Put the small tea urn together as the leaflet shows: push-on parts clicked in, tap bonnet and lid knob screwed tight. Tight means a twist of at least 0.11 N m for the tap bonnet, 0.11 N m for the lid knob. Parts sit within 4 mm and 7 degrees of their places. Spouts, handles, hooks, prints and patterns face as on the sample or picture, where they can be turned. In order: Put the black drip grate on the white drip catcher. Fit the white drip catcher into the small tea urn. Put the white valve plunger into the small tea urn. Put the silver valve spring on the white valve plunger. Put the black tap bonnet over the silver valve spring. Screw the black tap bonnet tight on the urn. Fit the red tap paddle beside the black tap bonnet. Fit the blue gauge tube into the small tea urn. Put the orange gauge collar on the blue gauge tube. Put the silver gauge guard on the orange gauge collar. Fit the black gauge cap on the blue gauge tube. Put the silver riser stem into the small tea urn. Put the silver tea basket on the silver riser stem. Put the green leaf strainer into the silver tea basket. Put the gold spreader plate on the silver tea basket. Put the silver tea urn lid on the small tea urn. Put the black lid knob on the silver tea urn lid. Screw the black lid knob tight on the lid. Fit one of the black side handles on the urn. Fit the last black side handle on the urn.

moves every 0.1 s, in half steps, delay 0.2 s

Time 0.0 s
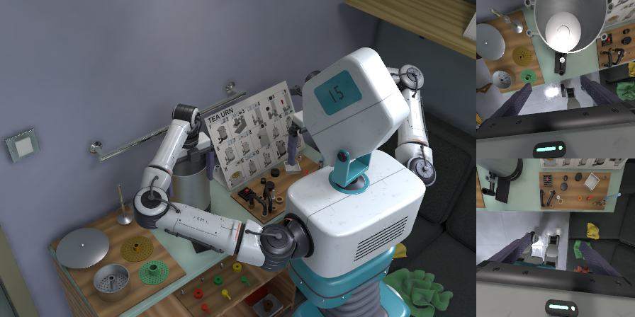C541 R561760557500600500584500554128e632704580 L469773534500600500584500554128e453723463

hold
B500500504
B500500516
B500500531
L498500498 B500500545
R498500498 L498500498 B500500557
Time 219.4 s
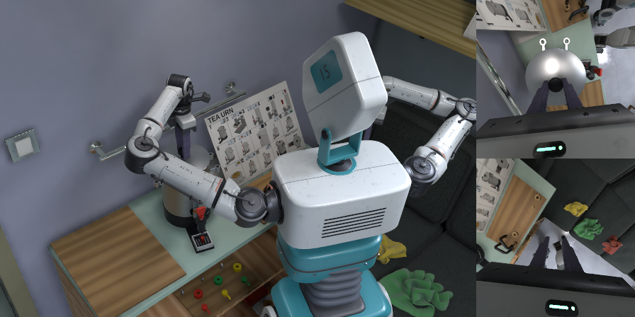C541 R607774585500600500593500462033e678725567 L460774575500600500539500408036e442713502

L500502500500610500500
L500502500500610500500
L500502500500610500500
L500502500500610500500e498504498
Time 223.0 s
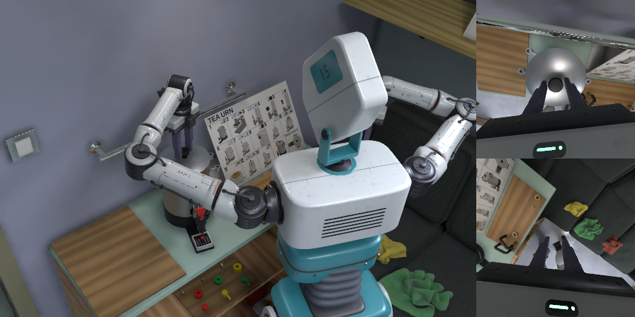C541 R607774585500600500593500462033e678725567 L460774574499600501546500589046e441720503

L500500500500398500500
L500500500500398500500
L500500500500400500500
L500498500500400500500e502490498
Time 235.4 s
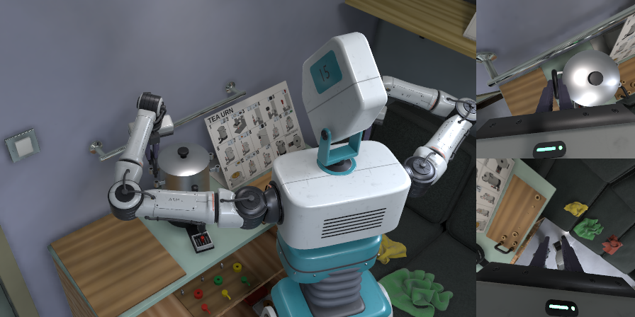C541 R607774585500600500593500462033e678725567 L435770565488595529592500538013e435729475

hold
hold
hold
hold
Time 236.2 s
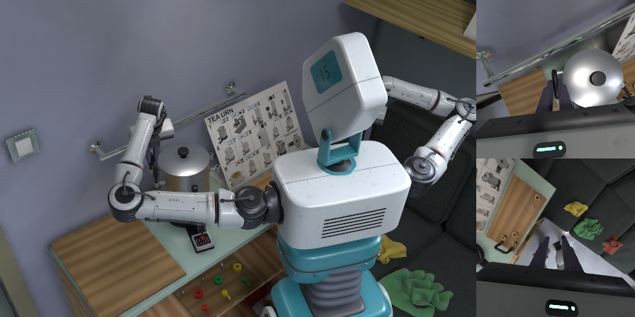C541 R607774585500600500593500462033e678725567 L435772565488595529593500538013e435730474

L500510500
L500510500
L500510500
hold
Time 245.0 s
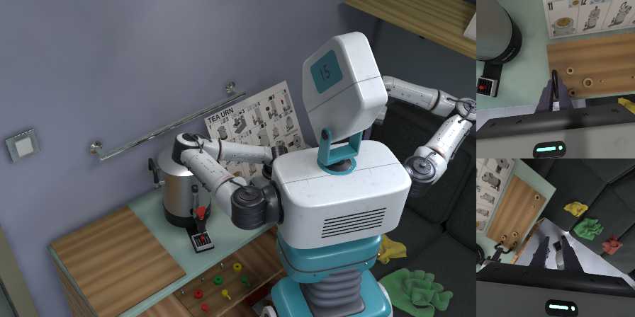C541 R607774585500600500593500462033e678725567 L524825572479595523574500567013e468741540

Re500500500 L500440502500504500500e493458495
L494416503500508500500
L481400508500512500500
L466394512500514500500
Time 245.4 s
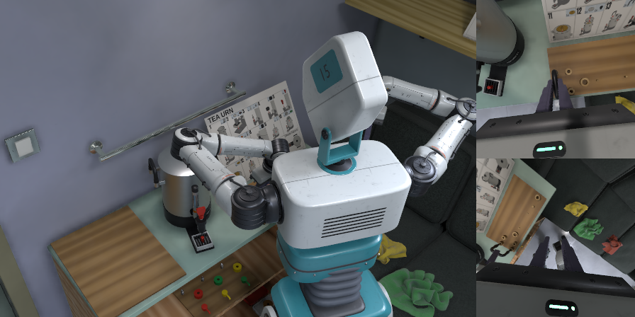C541 R607774585500600500593500462033e678725567 L524816573480595524576500565013e467736540

L452398514500514500500
L441404519500514500500
L431414524500514502500
L422420527500512502500
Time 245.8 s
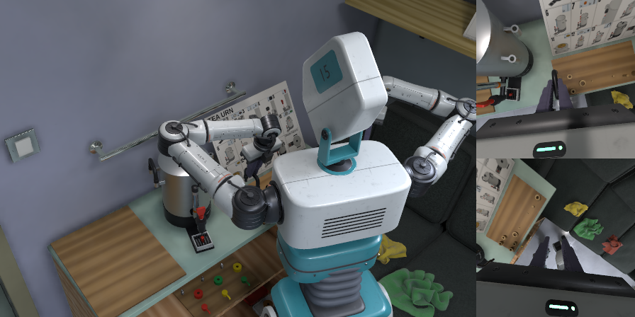C541 R607774585500600500593500462033e678725567 L516793575483595526583499556013e459724532

L416426528500510500500
L414432528500512500500
L414446526500514502500
L423464525500516502500
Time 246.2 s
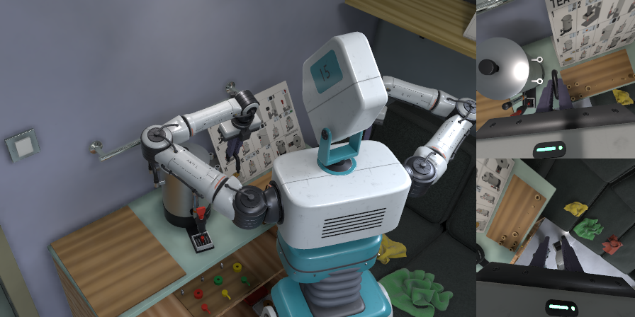C541 R607774585500600500593500462033e678725567 L498776581486595527587499549013e449719519

L450494518500514502500
L479516510502510502500
L496516504
L500506500
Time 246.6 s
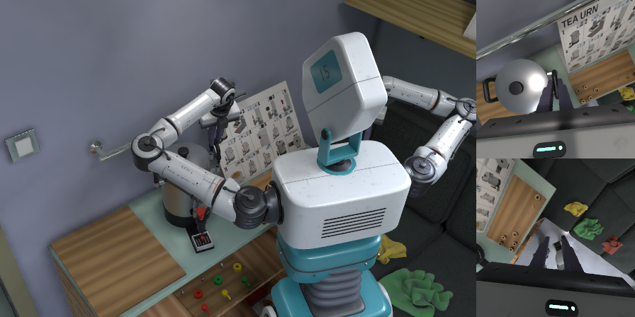C541 R607774585500600500593500462033e678725567 L485770586488595528592500539013e444719511

hold
hold
hold
hold
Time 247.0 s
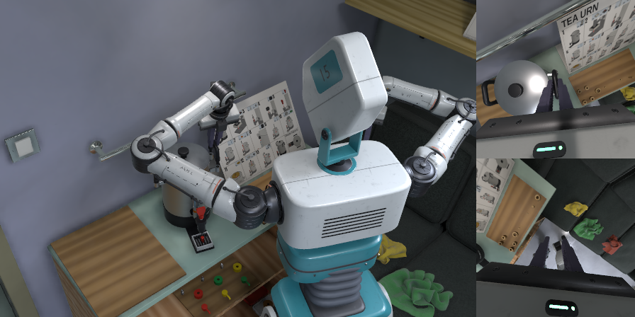C541 R607774585500600500593500462033e678725567 L484772586488595529592500538013e444720510

hold
L500506496
L501510494500502500500
L500510496
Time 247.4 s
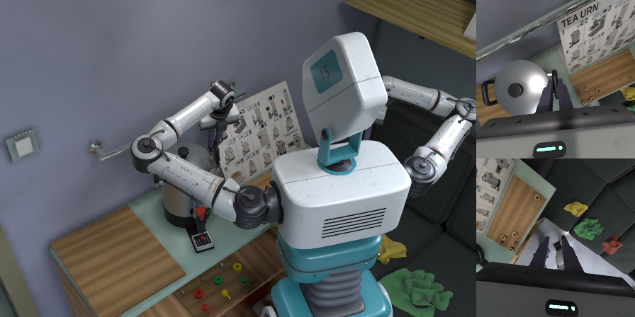C541 R607774585500600500593500462033e678725567 L484772586488595529592500538013e444720510

L500510500
L500510500
L500510500
hold
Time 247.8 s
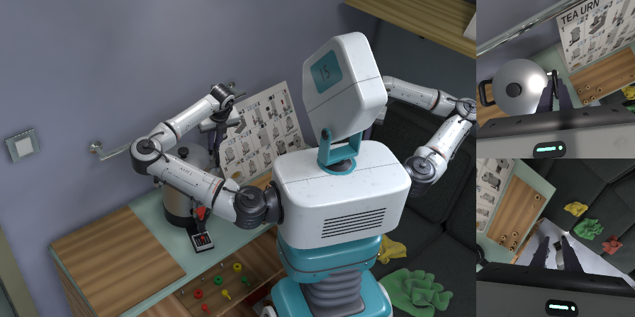C541 R607774585500600500593500462033e678725567 L485774585488595529593500537013e443721510

L500502500
hold
hold
L500510500
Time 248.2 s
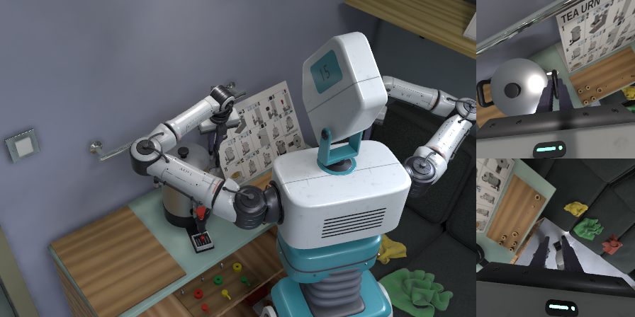C541 R607774585500600500593500462033e678725567 L485775585488595529593500537013e443722510

L500520500e498498496
L500522500e498504498
L500520500e498510500
L500524498e498510500
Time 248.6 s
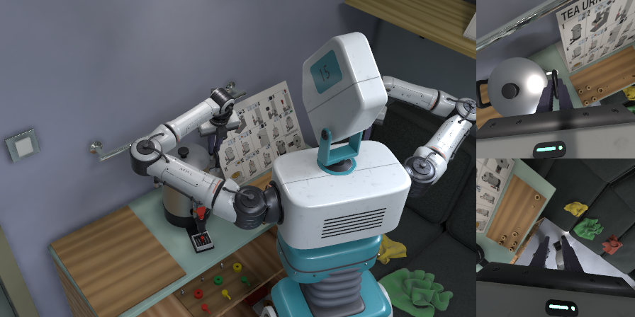C541 R607774585500600500593500462033e678725567 L485778585488595529593500537013e443722509

L498530498e498506498
L500530498e498510500
Le498510500
hold
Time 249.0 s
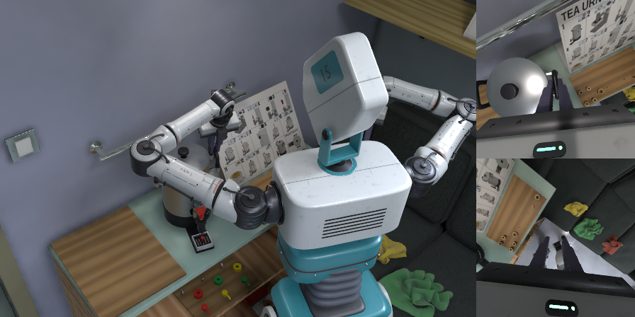C541 R607774585500600500593500462033e678725567 L485778585488594530593500537013e443722509

hold
L498522498
L498512498
L500504498
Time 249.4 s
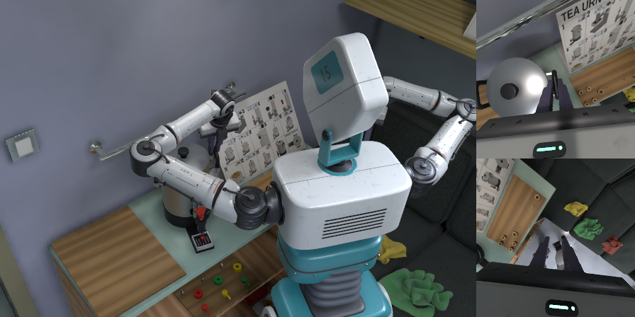C541 R607774585500600500593500462033e678725567 L485778585488594531593500537013e443722509

L500498498
L500496498
hold
hold
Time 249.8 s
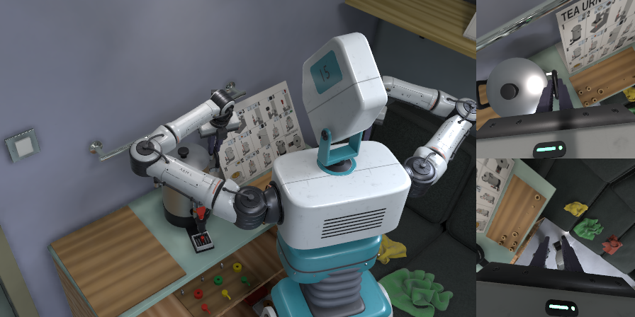C541 R607774585500600500593500462033e678725567 L485778585488594530593500537013e443722509

L500500500500500500500
hold
hold
hold
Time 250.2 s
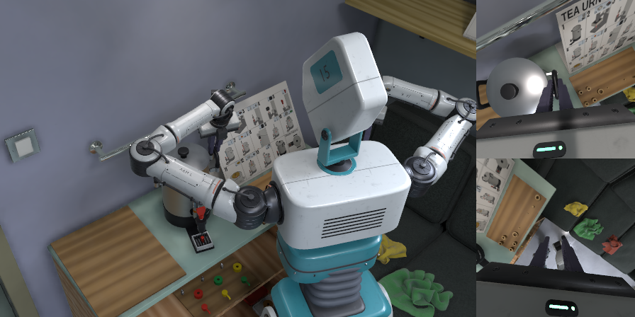C541 R607774585500600500593500462033e678725567 L485778585488594531593500537013e443722509

L500500500500500500510
L500500500500500500508
hold
hold
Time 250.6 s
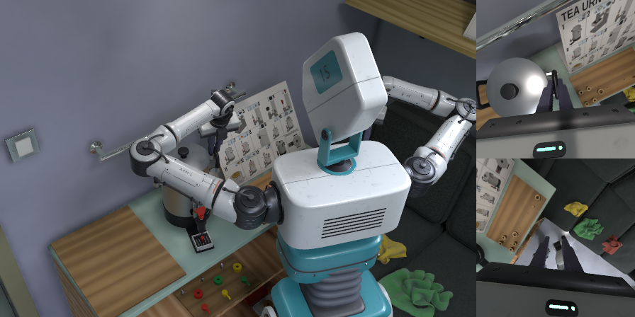C541 R607774585500600500593500462033e678725567 L485778585488594531593500537013e443722509

hold
hold
hold
hold
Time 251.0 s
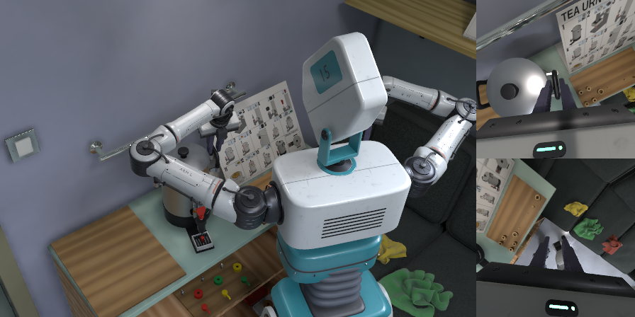C541 R607774585500600500593500462033e678725567 L485778585488594531593500537021e443722509

L500486498498500500500
L500470498496500500500
L501450494
L506440485498500500510
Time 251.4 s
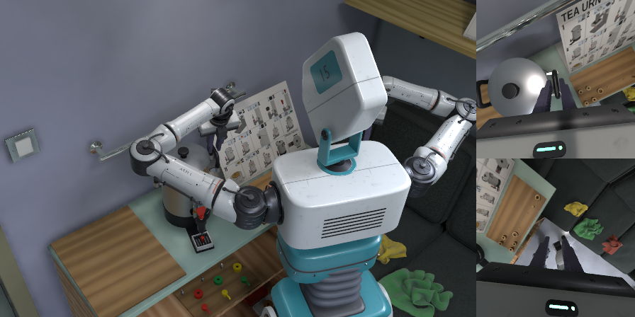C541 R607774585500600500593500462033e678725567 L485776585488595530593500537021e443722509

L517442460
L526454437500500500517
L529468427
L529480429500500500505
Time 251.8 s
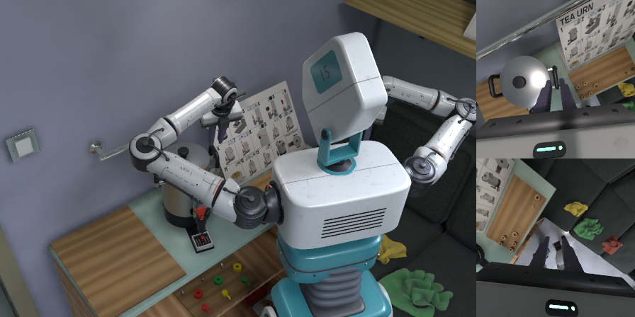C541 R607774585500600500593500462033e678725567 L487764579488595529593500537024e444717508

L520490446e495488477
L512496467
L506498485
hold
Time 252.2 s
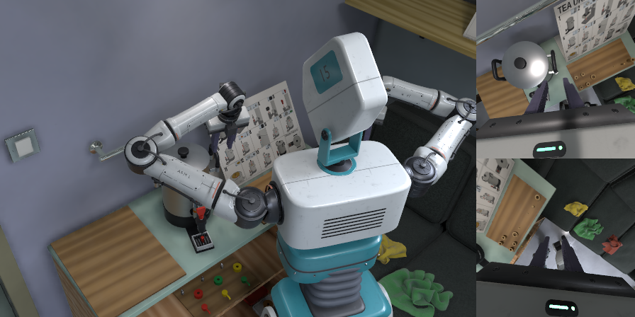C541 R607774585500600500593500462033e678725567 L492760566488595530593500537040e442715502

hold
hold
hold
hold
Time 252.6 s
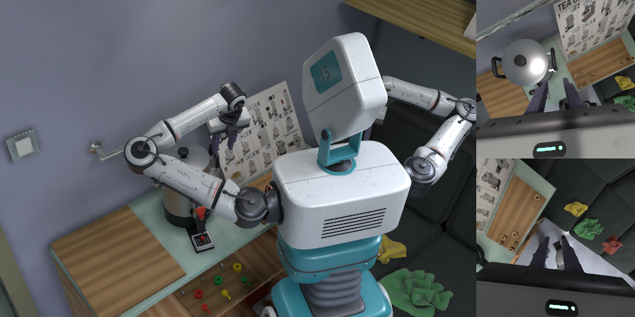C541 R607774585500600500593500462033e678725567 L493760565488595529593500537040e442714502

hold
hold
hold
hold
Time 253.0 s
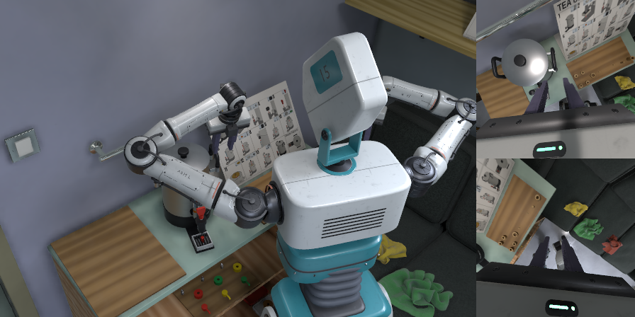C541 R607774585500600500593500462033e678725567 L493760565488595529593500537040e442714502

hold
hold
hold
hold
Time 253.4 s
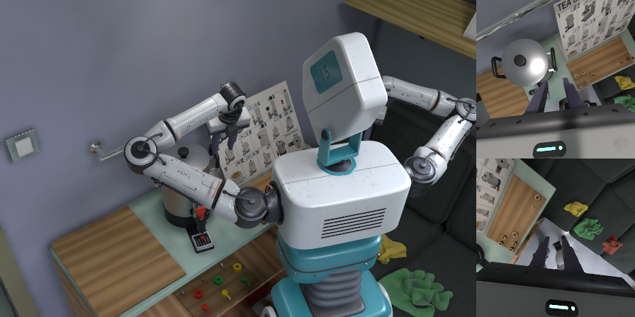C541 R607774585500600500593500462033e678725567 L493760565488595529593500537040e442714502

hold
hold
hold
hold
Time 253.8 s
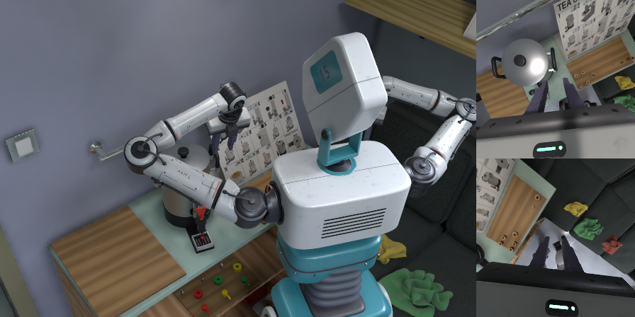C541 R607774585500600500593500462033e678725567 L493760565488595529593500537040e442714502

done
